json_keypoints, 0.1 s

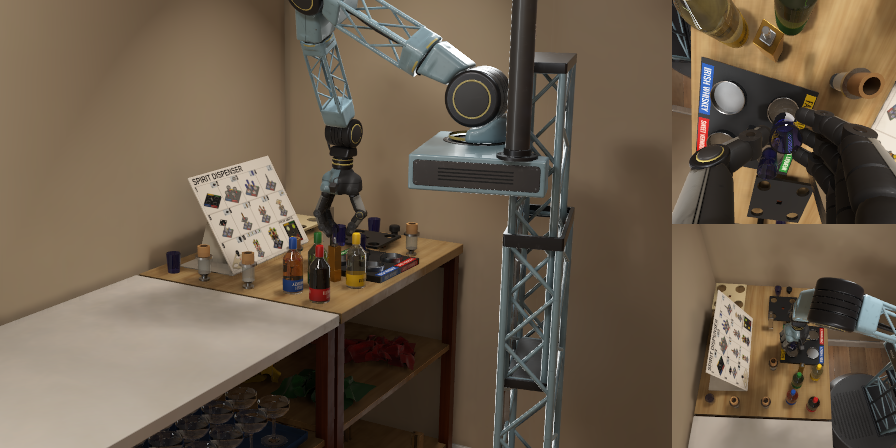R 489 -297 121, 3 0 -100, 100 -2 3, 34, tips 0 -28 175, 30 23 177, 0 29 178, -30 23 177. Base. Camera -310 2367 827, 28 -93 -24, -96 -29 1
{"arm": {"points": [485.0, -296.7, 240.5, 461.6, -295.9, 119.7, 515.8, -297.2, 121.4], "thumb": [0.0, -28.0, 175.4], "index": [30.3, 22.9, 177.2], "middle": [0.0, 29.5, 178.5], "ring": [-30.3, 23.1, 177.1]}, "base": [0.0, 0.0, 0.000]}

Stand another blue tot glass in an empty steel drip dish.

{"arm": {"points": [483.6, -297.7, 216.2, 468.7, -297.1, 95.5, 508.3, -297.8, 97.2], "thumb": [0.0, -23.0, 174.1], "index": [30.3, 23.4, 177.2], "middle": [0.0, 20.9, 176.4], "ring": [-30.3, 23.5, 177.1]}}
